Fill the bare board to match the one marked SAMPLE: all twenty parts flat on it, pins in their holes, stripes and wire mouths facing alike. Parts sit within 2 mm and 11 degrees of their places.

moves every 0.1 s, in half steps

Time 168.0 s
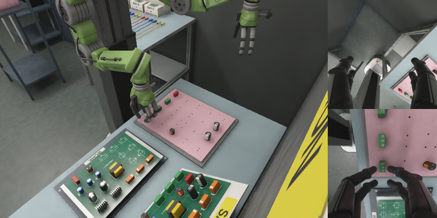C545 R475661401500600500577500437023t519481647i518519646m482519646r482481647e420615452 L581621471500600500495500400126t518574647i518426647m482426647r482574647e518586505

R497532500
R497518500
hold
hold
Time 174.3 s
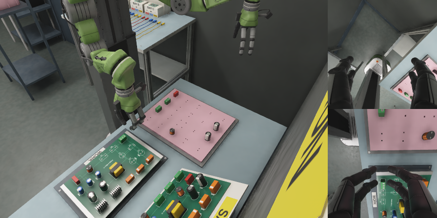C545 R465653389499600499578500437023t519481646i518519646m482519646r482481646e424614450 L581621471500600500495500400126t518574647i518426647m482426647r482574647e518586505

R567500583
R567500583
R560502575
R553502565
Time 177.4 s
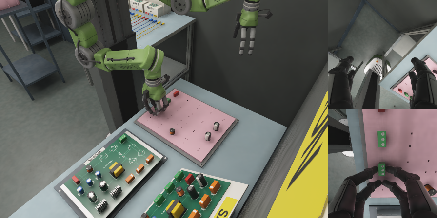C545 R485664413500600500578500437015t519484647i518515646m482506647r482491647e419616450 L581621470500600500495500400126t518574647i518426647m482426647r482574647e518586505

Rr500505500
Rt500513495i500482493m500482490r500518491
Rt500503500i500498500m500498499r500503499
Rt500503499i500496499m500493497r500507497
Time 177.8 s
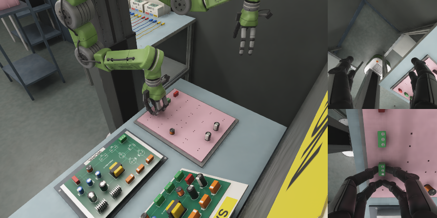C545 R485664413500600500578500437010t519486646i518513646m482505647r482494647e419616450 L581621471500600500495500400126t518574647i518426647m482426647r482574647e518586505

Rt500516493i500478489m500475486r500525486
Rt500528483i500462474m500460469r500540470
Rt500532479i500457467m500455461r500545462
Rt500531480i500458469m500456462
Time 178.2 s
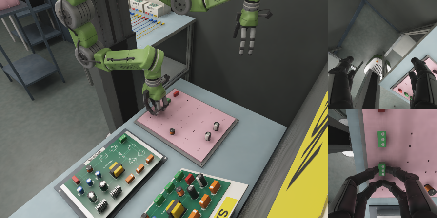C545 R485664413500600500578500437008t519488645i518512645m482504646r482495646e419616450 L581621471500600500495500400126t518574647i518426647m482426647r482574647e518586505

hold
R499496501i500457469
R499482501
R496464498
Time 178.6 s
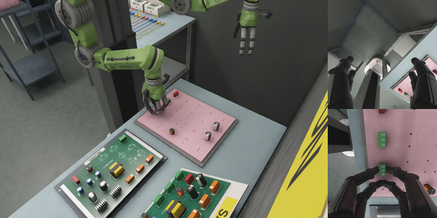C545 R485663413500600500578500437008t519488645i518512645m482504646r482495646e419616450 L581621470500600500495500400126t518574647i518426647m482426647r482574647e518586505

R488450487
R475446474
R458460452
R443476433
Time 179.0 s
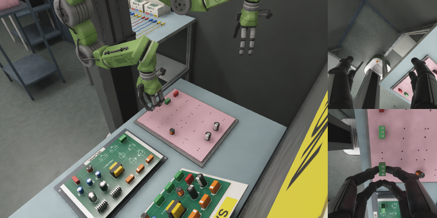C545 R480653407501600500578500437008t519488645i518512645m482504646r482495646e421615450 L581621471500600500495500400126t518574647i518426647m482426647r482574647e518586505

R434488424
R432496421
R433500420
R433500420
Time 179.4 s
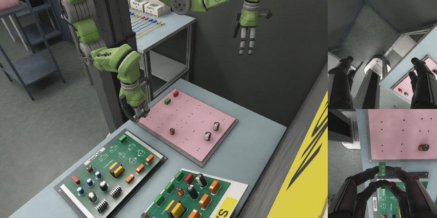C545 R466651390501600501578500437008t519488645i518512645m482504646r482495646e424614449 L581621470500600500495500400126t518574647i518426647m482426647r482574647e518586505

R432500421
R432500421
R433504423
R436510426
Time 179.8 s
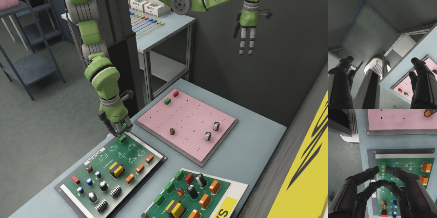C545 R452652373501600501578500437008t519488645i518512645m482504646r482495646e427613442 L581621470500600500495500400126t518574647i518426647m482426647r482574647e518586505

R448522439
R462532456
R479534478
R493530493
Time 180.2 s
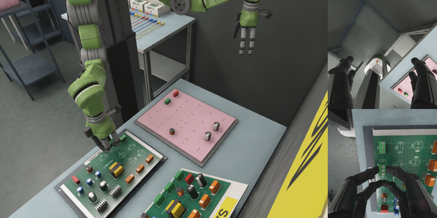C545 R444658363500600501578500437008t519488645i518512645m482504646r482495646e428614436 L581621470500600500495500400126t518574647i518426647m482426647r482574647e518586505

R499518501
R500506503497502500500
hold
hold
